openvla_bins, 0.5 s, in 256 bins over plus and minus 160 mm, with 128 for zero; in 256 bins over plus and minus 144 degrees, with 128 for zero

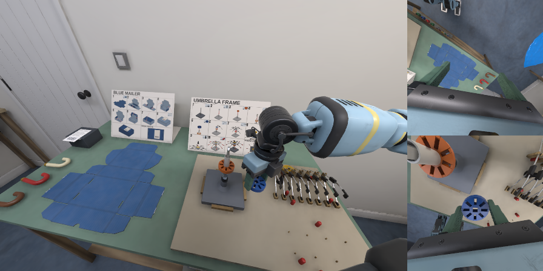R 165 146 430, 0 82 58, 89 -27 38, 57. L -513 7 99, 0 81 59, -98 12 -17, 110. Base. Head -12 36. Camera 1355, 0 -81 -59

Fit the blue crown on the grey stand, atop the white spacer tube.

76 52 106 128 142 138 113 128 128 128 128 128 128 255 128 128 128 128 128
